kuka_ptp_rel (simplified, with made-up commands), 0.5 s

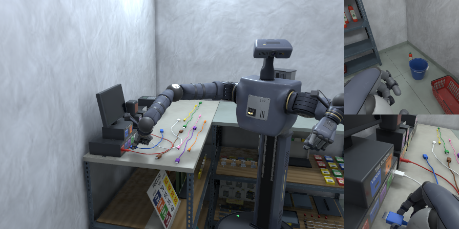R joints 95 25 -118 53 -98 111 5, 611 -393 40, 21 -44 -87, -88 -47 3, 7, tips 17 30 124, 16 60 125, 7 45 65, -10 42 58, -22 41 53. L joints 121 107 -96 133 -91 68 -121, 400 360 192, 17 -47 -86, -94 -34 0, 15, tips 17 -26 106, 17 -68 108, 7 -44 74, -10 -40 66, -21 -39 60. Torso joints 650. Base. Camera 1486 763 636, -67 -68 -29, -71 70 0

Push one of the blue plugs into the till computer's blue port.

R: PTP_REL {A1 -0.43, A2 -0.45, A3 -0.16, A4 -2.08, A5 -0.31, A6 -0.47, A7 -1.39}
R: GRIP(0.0)
R: SET_thumb({thumb_x -0.3, thumb_y -1.4, thumb_z 0.4})
R: SET_index({index_x 0.0, index_y 1.0, index_z 0.0})
R: SET_ring({ring_x 0.1, ring_y -0.1, ring_z -1.0})
L: PTP_REL {A1 -0.03, A2 -0.05, A3 -0.05, A4 -0.08, A5 -0.02, A6 -0.06, A7 -0.03}
